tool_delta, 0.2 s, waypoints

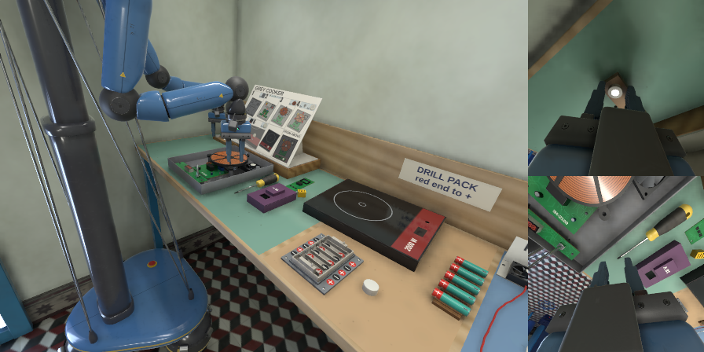R -77 323 815, 0 100 0, 98 0 19, 31. L -227 417 1382, 0 100 0, 100 0 -7, 37. Base. Camera 1295, 3 43 90, 100 -7 0

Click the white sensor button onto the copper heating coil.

L500500500500500500463 B500500500
